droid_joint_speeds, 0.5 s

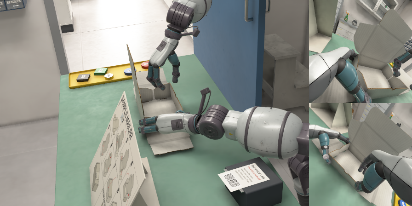R joints 50 61 -56 118 47 -71 47, 582 -267 965, -14 -2 -99, 98 11 -14, 37, tips 22 29 153, 30 87 154, 6 86 154. L joints 41 28 -59 91 56 -21 57, 656 -128 893, -9 -87 -48, -99 11 0, 119, tips 22 20 147, 30 -140 145, 7 -140 148. Torso joints 566. Base. Camera 1037 1036 1675, -25 -83 -50, -94 34 -9

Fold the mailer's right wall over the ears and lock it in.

[0.11, 0.18, -0.01, -0.14, 0.56, 0.39, -0.97, 0.69, 0.000, 0.000, 0.000, 0.000, 0.000, 0.000, 0.000, 0.000, 0.000, 0.00, 0.00, 0.01, 0.01, -0.01, -0.01, 0.00, 0.00, 0.000, 0.000, 0.000, 0.000, 0.000, 0.000, 0.000, 0.000, 0.000, -0.002, 0.000, 0.000, 0.000]
